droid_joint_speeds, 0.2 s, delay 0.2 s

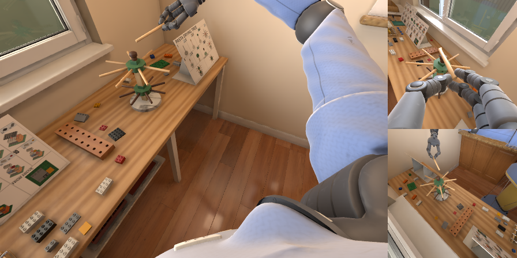R joints 92 45 -74 64 -70 40 120, 993 -273 394, 17 83 -54, 98 -7 20, 0, tips 0 -11 176, 15 13 179, -15 2 174. Torso joints 586. Base. Camera 128 -38 687, 59 -26 -76, -40 -91 0

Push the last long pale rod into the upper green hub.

[-0.08, 0.05, -0.39, -0.22, 0.29, 0.41, 0.44, 1.00, 0.000, 0.000, 0.000, 0.000, 0.000, 0.000, 0.000, 0.000, 0.000, -0.016, 0.000, 0.000, 0.00]
